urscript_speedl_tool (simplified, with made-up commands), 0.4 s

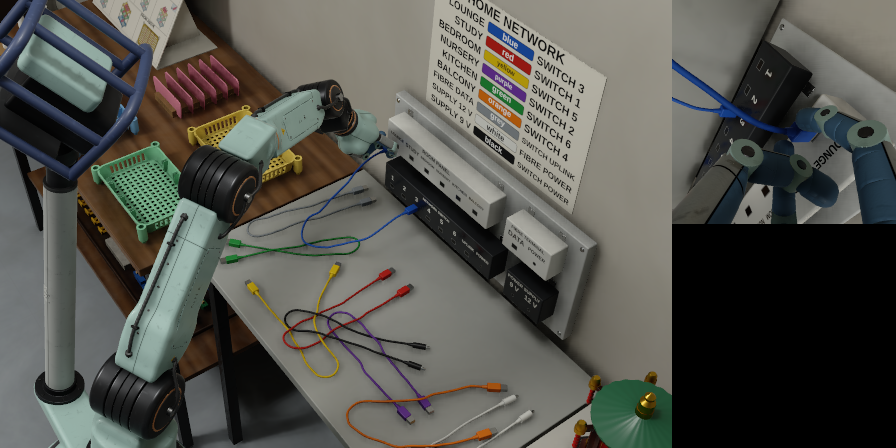R 101 1240 1485, 50 79 35, 64 -61 46, 29, tips 0 28 102, 17 10 147, -16 9 146. Base. Camera 1465, 0 70 72, 100 -1 0

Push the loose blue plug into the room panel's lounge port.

speedl(in_tool([0.001, -0.010, -0.002, 0.00, 0.00, 0.00]), a=5)
rq_move(204)
set_thumb([0.000, 0.000, 0.000])
set_index([0.000, 0.000, 0.000])
set_middle([0.000, 0.000, 0.000])
set_base([0.000, 0.000, 0.000])
